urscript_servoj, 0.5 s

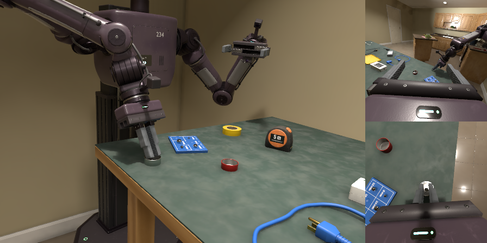R joints -48 121 37 125 -49 -15 -39, 497 -248 887, 48 5 -88, 10 -99 0, 12. L joints 16 37 19 129 -71 16 -109, 451 125 1130, 40 -91 -7, -92 -40 4, 110. Torso joints 651. Camera 1001 -620 1135, -71 65 -26, 66 75 6
servoj([-0.8316, 2.1187, 0.6517, 2.1810, -0.8495, -0.2536, -0.6732]) # right
rq_move(227) # right
servoj([0.2767, 0.6418, 0.3310, 2.2467, -1.2427, 0.2760, -1.8967]) # left
rq_move(0) # left
set_torso([0.651])

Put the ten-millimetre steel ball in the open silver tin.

servoj([-0.6752, 2.0568, 0.7202, 2.2434, -1.0199, -0.1319, -0.6287]) # right
rq_move(134) # right
